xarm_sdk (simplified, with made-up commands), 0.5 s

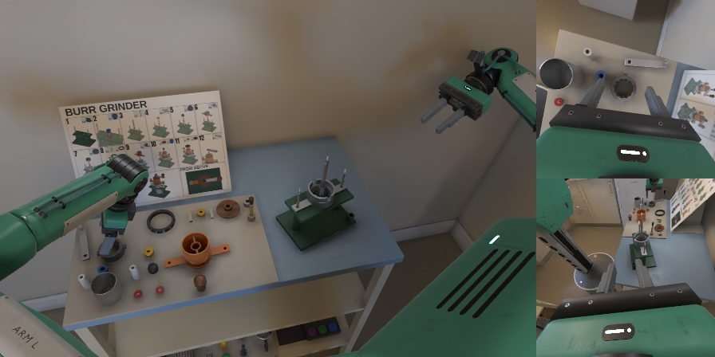R 665 -345 304, -31 82 -48, 93 36 1, 36. L 627 470 82, -5 45 -89, 99 12 1, 75. Base. Camera 26 197 841, 69 -15 -71, -18 -98 3
right.set_servo_cartesian([665.3, -344.7, 303.5, 178.4, -61.6, 112.3])
right.set_gripper_position(277)
left.set_servo_cartesian([627.3, 469.8, 81.6, 179.6, -26.7, 97.1])
left.set_gripper_position(583)
base.move(0.0, 0.0, 0.0)

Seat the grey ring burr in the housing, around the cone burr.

right.set_servo_cartesian([665.1, -345.2, 303.4, 178.4, -61.6, 112.4])
left.set_servo_cartesian([627.8, 469.9, 73.3, 179.6, -27.0, 97.4])
base.move(-0.1, 0.0, 0.0)
